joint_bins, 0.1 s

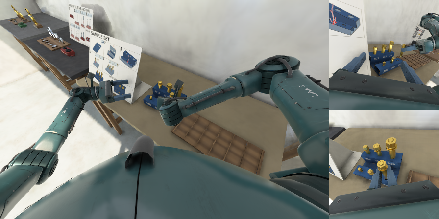R joints 81 26 -110 119 20 -97 116, 481 -102 116, 80 -19 -57, -23 -97 -1, 15. L joints 38 23 -24 60 -62 74 -89, 571 106 130, 15 -99 -6, -99 -15 0, 98. Torso joints 402. Base. Head -9 52. Camera 104 -11 523, 61 -9 -78, -15 -99 0

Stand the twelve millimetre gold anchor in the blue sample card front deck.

125 126 125 125 122 128 130 22 128 128 128 128 128 128 128 228 128 128 128 128 128 128
